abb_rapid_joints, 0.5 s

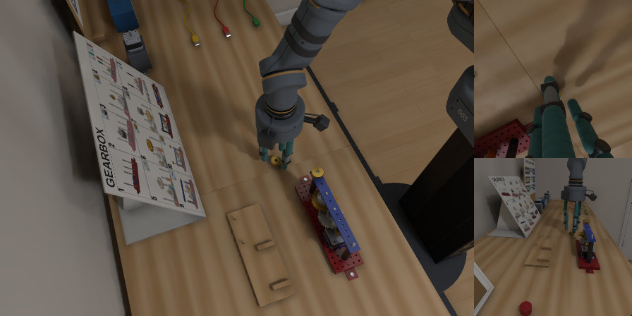R joints 82 -79 55 101 -7 27 -24, 460 -175 38, -1 0 -100, 25 -97 0, 43. Torso joints 822. Base. Camera 666 251 868, -12 -48 -87, -95 32 -5
MoveAbsJ [81.8,-78.9,55.4,101.3,-7.3,27.4,-23.9], vmax, fine, tool0;
g_MoveTo 43.4;
Set_torso [821.8];
Set_base [0.0,0.0,0.0];

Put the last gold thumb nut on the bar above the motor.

MoveAbsJ [81.9,-79.0,58.6,100.6,-6.8,24.1,-22.7], vmax, fine, tool0;
Set_base [0.0,-0.1,0.0];
